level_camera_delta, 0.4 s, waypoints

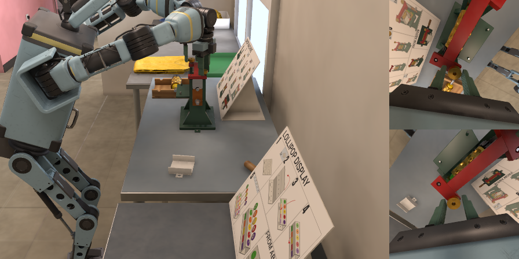R 36 514 1542, 0 100 0, 47 0 88, 37. L -13 513 1698, 0 100 0, -96 0 -27, 37. Base. Camera 762, 0 45 89, 100 0 0

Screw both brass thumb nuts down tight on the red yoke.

R500500500500390500500 L500500501500537500485 B500500500
